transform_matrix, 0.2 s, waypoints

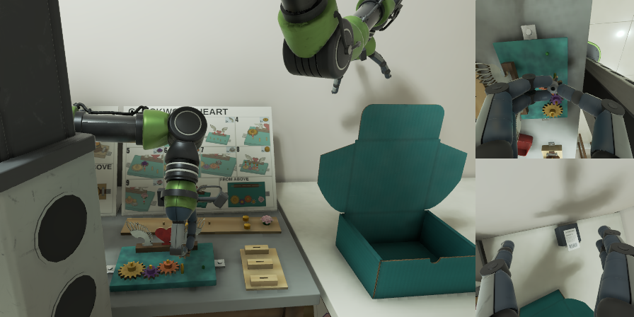R 729 -423 348, 56 -20 -81, 21 -91 37, 126, tips 0 -75 146, 12 74 147, -12 74 147. L 178 -109 63, 1 0 -100, -97 -23 -1, 7, tips 0 12 129, 12 -11 130, -12 -12 131. Base. Camera -356 -356 463, 91 24 -33, 27 -96 3
right matrix: 0.806 0.205 0.556 0.729 0.369 -0.908 -0.199 -0.423 0.464 0.366 -0.807 0.348; gripper: 0.126; thumb: 0.000 -0.075 0.146; index: 0.012 0.074 0.147; middle: -0.012 0.074 0.147
left matrix: 0.234 -0.972 0.008 0.178 -0.972 -0.234 -0.002 -0.109 0.004 -0.007 -1.000 0.063; gripper: 0.007; thumb: 0.000 0.012 0.129; index: 0.012 -0.011 0.130; middle: -0.012 -0.012 0.131
base: 0.000 0.000 0.000

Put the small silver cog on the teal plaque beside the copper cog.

right matrix: 0.806 0.205 0.556 0.729 0.369 -0.908 -0.200 -0.423 0.463 0.366 -0.807 0.348
left matrix: 0.221 -0.975 -0.003 0.174 -0.975 -0.221 -0.004 -0.108 0.003 0.004 -1.000 0.047; gripper: 0.003; thumb: 0.000 0.010 0.129; index: 0.012 -0.009 0.129; middle: -0.012 -0.010 0.130
